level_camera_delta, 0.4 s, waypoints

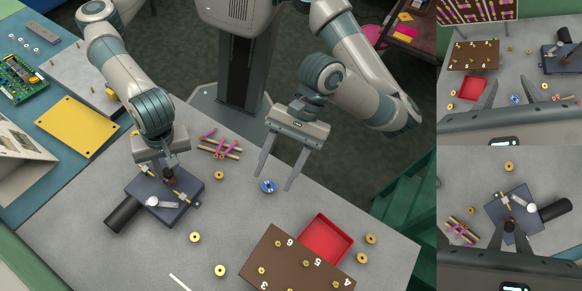R -115 712 361, 0 100 0, -95 0 -30, 27. L 146 638 311, -28 83 -49, -87 0 49, 64. Base. Camera 797, 2 85 53, 100 -3 0

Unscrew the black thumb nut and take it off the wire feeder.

R500499501500530500515 L500500500500500500500 B500500500
